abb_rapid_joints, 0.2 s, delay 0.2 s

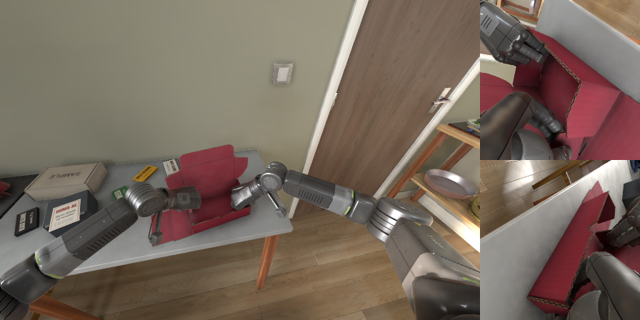R joints 55 43 -65 99 69 -58 -56, 501 -139 820, 42 -14 -90, -7 98 -18, 5, tips 16 30 124, 21 49 124, 6 50 119, -10 44 56, -22 42 50. L joints 55 33 -64 97 55 -53 -43, 530 59 838, 52 9 -85, -3 100 8, 0, tips 15 -40 123, 21 -54 125, 6 -49 123, -10 -43 56, -22 -42 51. Torso joints 288. Base. Head -14 37. Camera 98 -22 1389, 75 -19 -63, -24 -97 1
T_ROB_R: MoveAbsJ [55.1,42.6,-65.1,98.7,69.0,-57.8,-55.9], vmax, fine, tool0;
T_ROB_R: g_MoveTo 4.6;
T_ROB_R: Set_thumb [15.8,29.9,123.9];
T_ROB_R: Set_index [21.3,49.2,124.2];
T_ROB_R: Set_middle [6.2,49.8,119.4];
T_ROB_R: Set_ring [-9.9,43.7,56.1];
T_ROB_R: Set_little [-21.8,41.8,50.4];
T_ROB_L: MoveAbsJ [54.5,33.0,-64.5,97.5,54.9,-52.6,-43.1], vmax, fine, tool0;
T_ROB_L: g_MoveTo 0.0;
T_ROB_L: Set_thumb [15.4,-39.7,123.4];
T_ROB_L: Set_index [20.8,-53.9,124.9];
T_ROB_L: Set_middle [6.2,-49.1,123.4];
T_ROB_L: Set_ring [-10.0,-42.9,55.9];
T_ROB_L: Set_little [-21.7,-41.5,51.1];
Set_torso [288.1];
Set_base [0.0,0.0,0.0];
Set_head [-13.7,36.9];

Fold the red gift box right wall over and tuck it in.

T_ROB_R: MoveAbsJ [56.1,40.3,-67.7,99.5,60.1,-61.4,-48.8], vmax, fine, tool0;
T_ROB_R: g_MoveTo 0.0;
T_ROB_R: Set_thumb [17.6,59.1,111.3];
T_ROB_R: Set_index [19.9,38.7,119.3];
T_ROB_R: Set_middle [5.8,47.3,118.4];
T_ROB_R: Set_ring [-9.9,43.4,56.5];
T_ROB_R: Set_little [-21.4,41.8,50.5];
T_ROB_L: MoveAbsJ [54.4,32.9,-64.6,96.9,55.5,-52.5,-43.4], vmax, fine, tool0;
T_ROB_L: Set_thumb [16.3,-66.9,110.3];
T_ROB_L: Set_index [20.7,-39.9,117.9];
T_ROB_L: Set_middle [4.2,-33.1,113.4];
T_ROB_L: Set_ring [-10.1,-43.2,55.6];
T_ROB_L: Set_little [-21.1,-40.7,52.0];
